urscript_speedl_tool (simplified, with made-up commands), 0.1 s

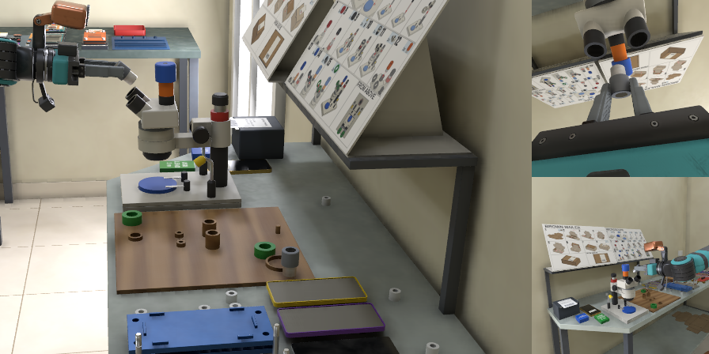R -279 363 1535, 97 8 22, -22 0 98, 29. Camera 637, 1 35 94, 100 -4 0

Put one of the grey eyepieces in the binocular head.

speedl(in_tool([0.042, 0.080, -0.032, 0.07, 0.14, 0.01]), a=5)
rq_move(210)
